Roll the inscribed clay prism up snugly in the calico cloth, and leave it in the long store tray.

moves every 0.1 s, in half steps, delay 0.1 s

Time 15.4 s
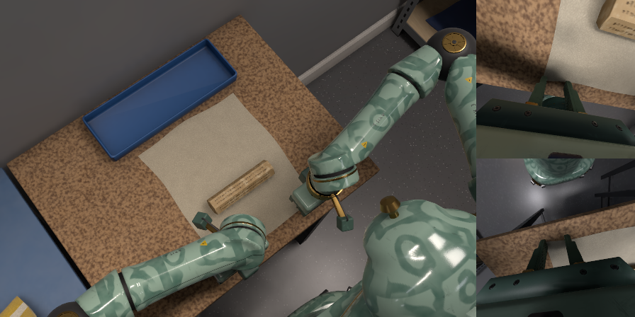C570 R553782331500600500421500439034e606712381 L514783299499600500579500561034e452722263

R502504501
L500504500
hold
R499504502500500500490 L500504500501500498490
R497504500 L502504501501500498490
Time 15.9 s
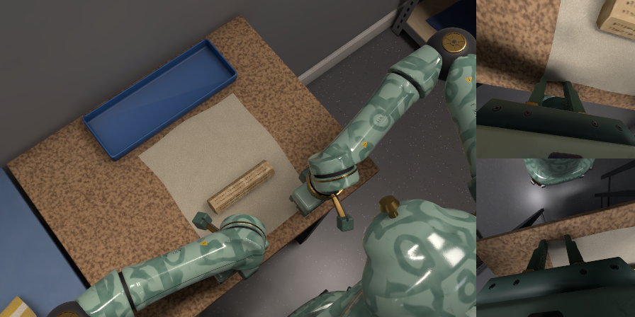C570 R553782331500600500421500439032e606712381 L514783299500600500579500561031e452722263

R498504499501500498490 L503502500500500500490
R498502499501500498490 L504504501500500500490
R498504499498500499494 L503504502500500500494
R497504498 L503504502
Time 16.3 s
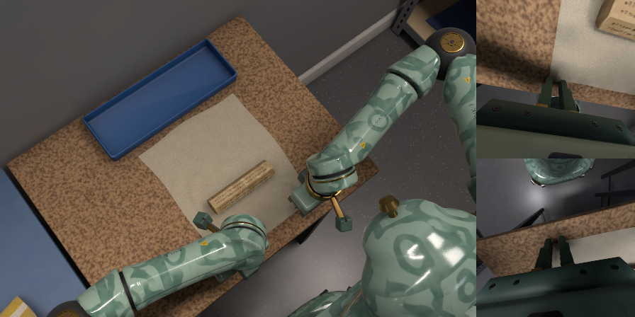C570 R553782331500600501421500439008e605712380 L515783299500600501579500561015e453722264

L504504501498500499495
R500504497
R500504497 L503504500
hold
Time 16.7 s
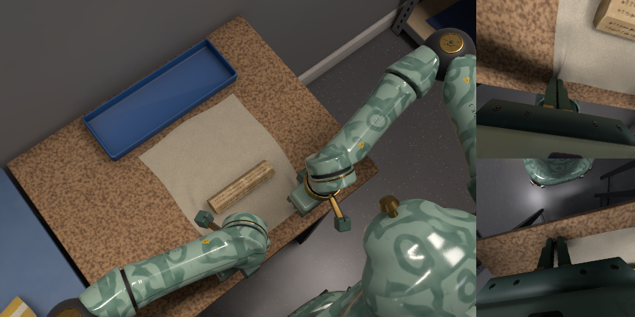C570 R552782331500600500421500439008e604712380 L515783300500600500579500561002e453722265

hold
hold
R499492502 L500492500
R498480503498500499500 L498480503498500499500
R494462511497500498500 L494462511497500498500
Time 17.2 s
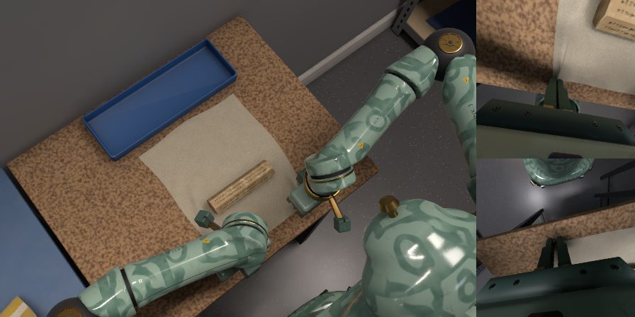C570 R552781331500600500421500439008e604710380 L515782300500600500579500561002e453720265

R489450517494500495500 L490448515494500495500
R482448526489500491500 L483448525489500491500
R478456534484500488500 L477456533484502488500
R473464540481500485500 L472462542481502485500
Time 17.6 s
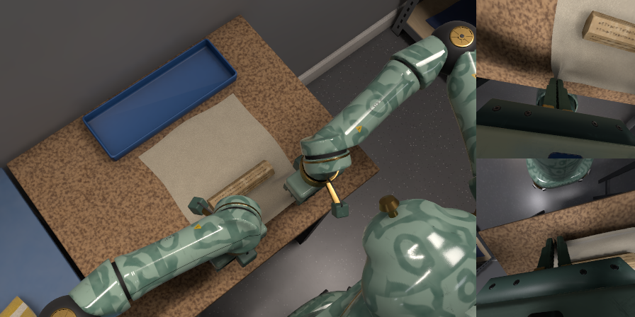C570 R549771335505600493421500439008e606704380 L512772304505600494579500561002e452713265

R471472543481500485500 L470470545480500487500
R469484547481500485500 L469484547480500487500e510502520
R467496548481500485500 L467498545481500485500
R467506548481500485500 L469508547481500485500
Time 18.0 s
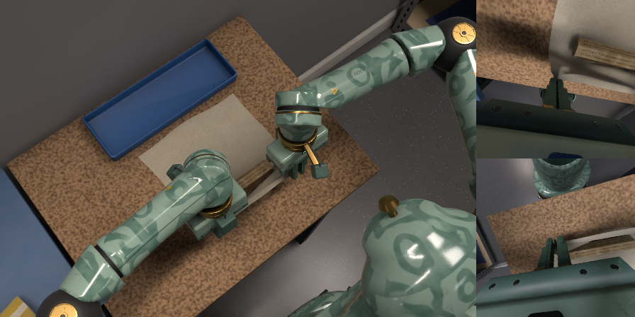C570 R542766345516596479421500439008e601703379 L506767314516596479580500561002e454712269

R470512548481500485500 L469510547480500487500
R473518540483502486500 L473518537481500488500
R479524530486502489500 L478524528486500489500
R487528520489500491500 L485530519489500491500
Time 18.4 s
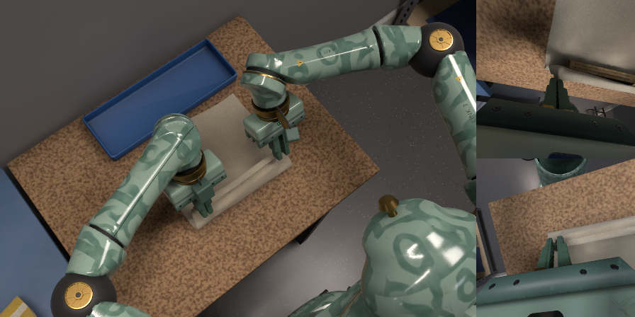C570 R536769354526590465420500440008e592705377 L499770323526590466579500561002e459714276

R492530514492498494500 L491530511492500494500
R497530508497500495500 L496528505494500498500
R499522502 L499524502
R503512500500500500500 L501512498500500500500
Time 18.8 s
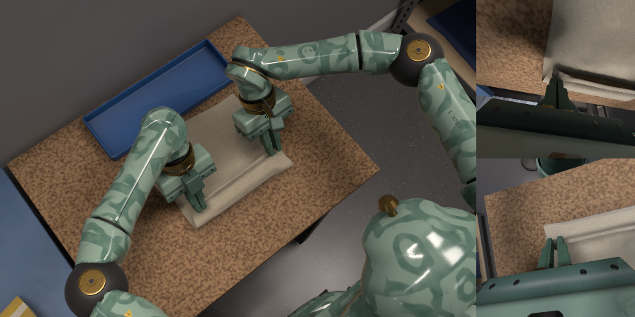C570 R534776357531587460421500439008e588709375 L497776326530587460579500561002e461718279

R503504500 L501504498
hold
hold
R503500502500500500508 L498498496500500500514
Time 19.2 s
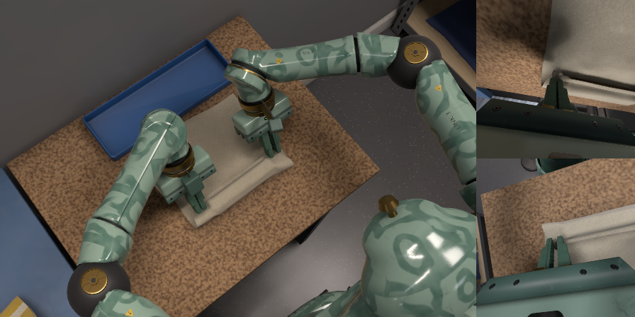C570 R534777357530587460421500439008e588710375 L497777326531587461579500561002e461719279

R506500505500500500512 L495498493500500500518
R508498503 L494500495
R506496502 L495498496
R500488503 L494488498
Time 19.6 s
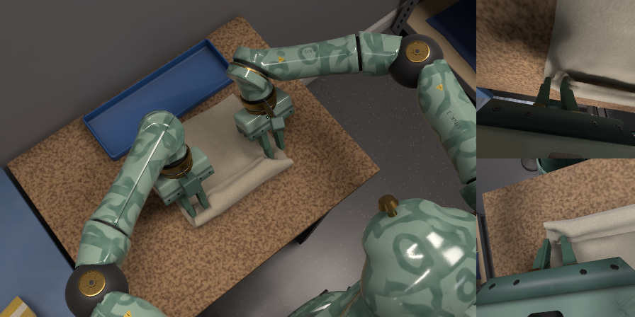C570 R535777358530587460421500439020e589710376 L496777325531587461579499561020e460719278

R496476505501502498505 L490472500499500502508
R492462501503506500500 L481454492503500502500
R485456496505514504504 L468440480508500506510
R481466485514532508500 L454442451516500512500
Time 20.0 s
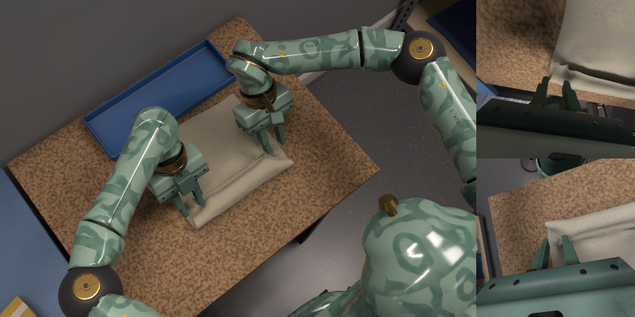C570 R533770358528588460418500443029e590706376 L492768323529588463579500561038e457712274

R480486477520548513504 L446450427524500519511e445472396
R481498470523556516500 L441456416527500521500e448480378
R479500468523560516505 L441458416527500521509e461482375
R479500468523560516500 L445460421524500519500
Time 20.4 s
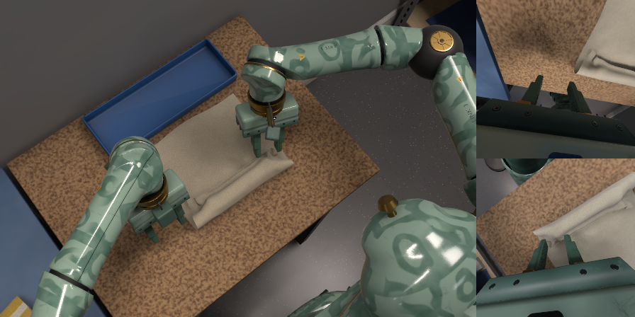C570 R528768352501596471401497484038e599707379 L478758305513598483579499561058e447707250

R480502467523560516504e522518507 L453464430520500516500
R481502470523560516500e512516504 L467474448514500514500
R481500472522560514504 L479486468508500509500
R483498474522560514500 L491492485
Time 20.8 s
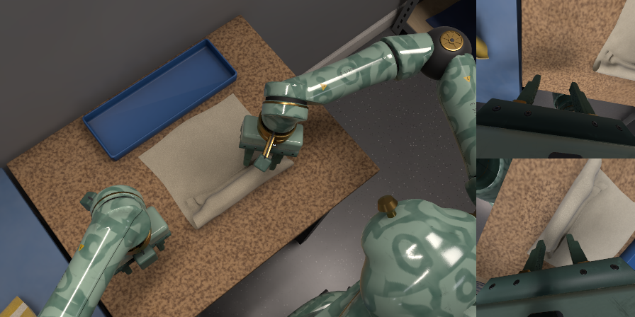C570 R524769345482598492405485526046e601710380 L472753295505600494579500561058e445706232

R485500470523560516505 L497496495500500500503
R484498472523560516500
R485498473523558516503
R487498475523556513500
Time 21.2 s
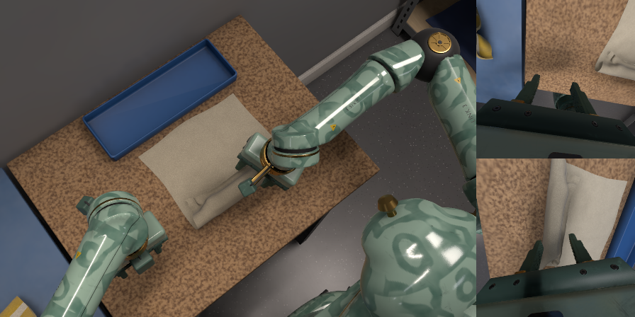C570 R521769340474595515423470556054e593708377 L472753295506600493579500561061e445705231

R490496477519550512500
R494496482514536508500
R496498489511522506500 L503500500
R498500496505512504500
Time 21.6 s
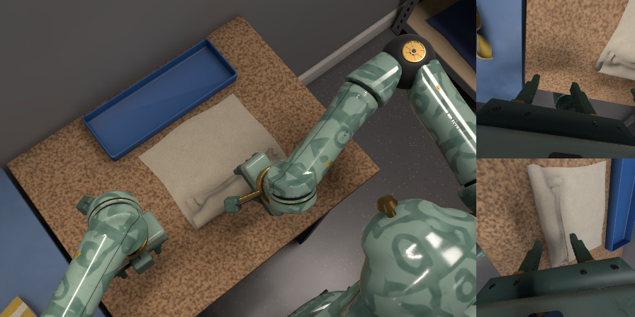C570 R519768336474591533444458571054e582705372 L472753295506600493579500561061e445705231

hold
R503498500500500500500
hold
hold
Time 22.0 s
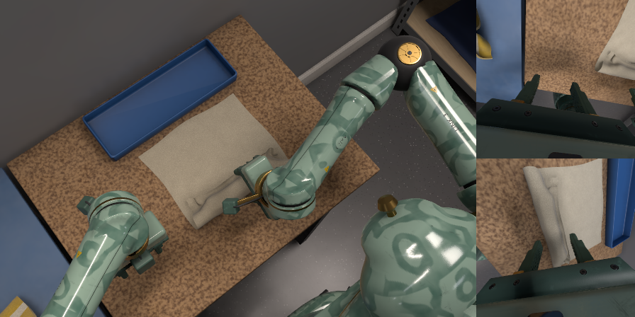C570 R519768336474590534445457572054e582705372 L472753295506600493579500561061e445705232

R500500500
hold
R500502500
hold
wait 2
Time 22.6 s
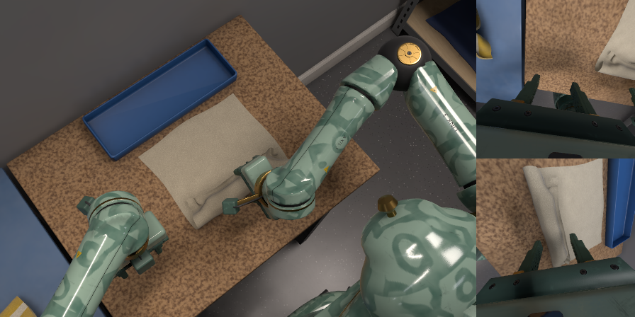C570 R519769336474591534445458572054e582706372 L472753295506600493579500561061e445705231

R500508500
R500518503
R497530508e498512499
R493538512e497510498
R493534509e497510498
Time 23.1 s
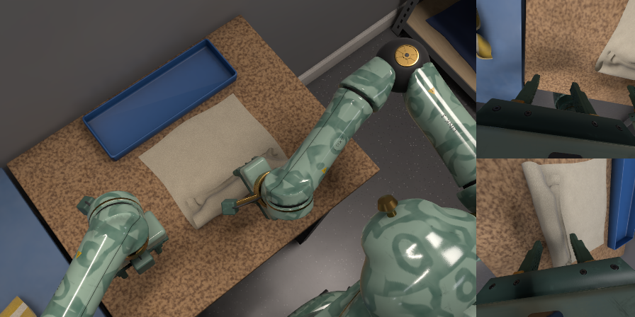C570 R519773338474591534445457572054e581708372 L472753295506600493579500561061e445705231

R495524506500500500476
R498510503
hold
R500500500
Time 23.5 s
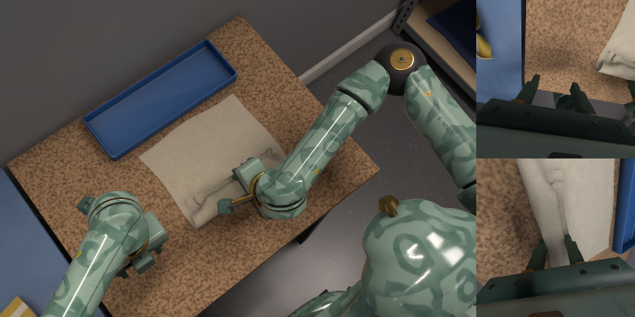C570 R517778339474591534445457572036e581709371 L472753295506600493579500561061e445705231

R500500500497500498500
R498498503484500488493
R495498506470500477500
R494498511458500467504
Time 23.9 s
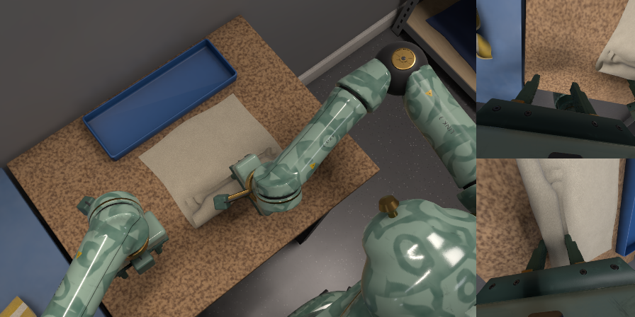C570 R517777340483596524442471576036e582710372 L472753295506600493579500561061e445705231

R494498511448500462500
R494500511444500458500
R494502511445502460500
R494502508452502465500
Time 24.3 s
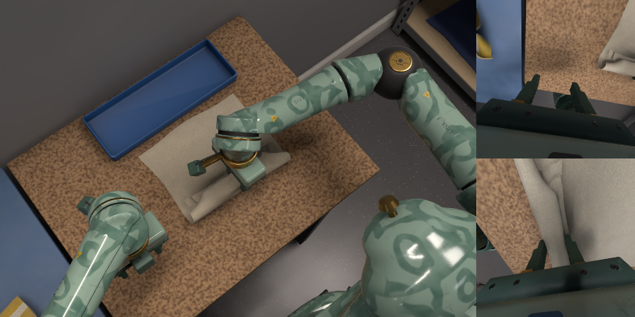C570 R515777342517596479442527577035e578713370 L472753295505600493579500561061e445705231

R495500506463500473516
R498500503478500486500
R500500500497500498500
R500500500517500511500
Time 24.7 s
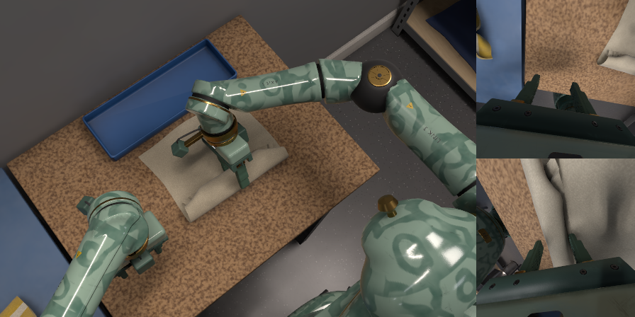C570 R515778343526591467445542572051e573715365 L472753295506600493579500561061e445705231

R500498500533500523500e536494526
R500496500544500535500
R500498500552498541500
R501498498556498542500
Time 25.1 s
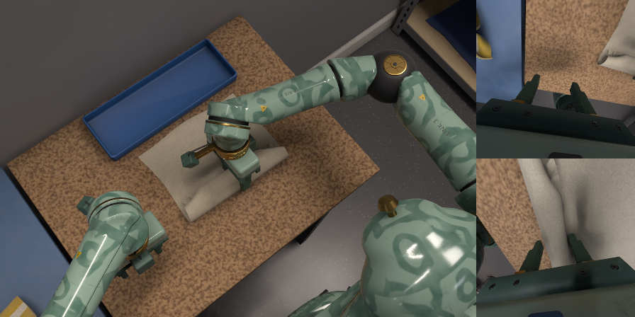C570 R514778343504600496439505579051e581712371 L472753295506600493579500561061e445705231

R501500498555500540500
R500500497547500537500
R500500497538500530478
R500500497522500517500
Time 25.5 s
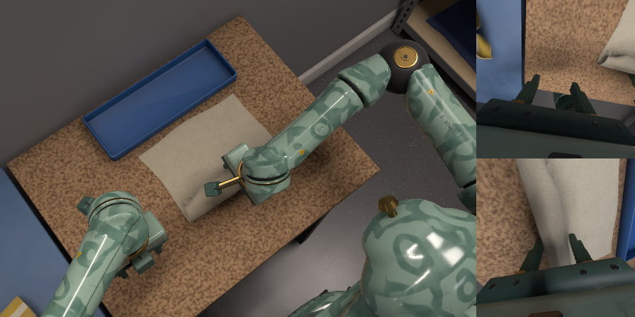C570 R514778343475591532444459572036e582708372 L472753295506600493579500561061e445705231

R501500498508500506500
hold
R502502501497500498500
R500502503483500486493
